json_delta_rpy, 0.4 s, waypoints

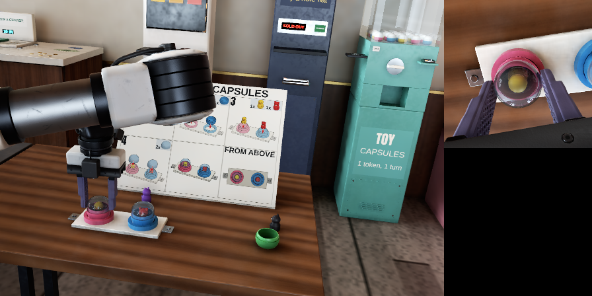R 642 18 46, 1 0 -100, 37 -93 0, 50. Base. Camera -12 -558 497, 86 38 -35, 43 -90 6

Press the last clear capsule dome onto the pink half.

{"arm": {"position": {"x": -0.3, "y": -0.7, "z": 5.6}, "rotation": {"roll": 0.0, "pitch": 0.6, "yaw": 0.0}, "grip": 0.35}, "base": {"forward": 0.1, "left": -0.3, "turn_left": 0.0}}
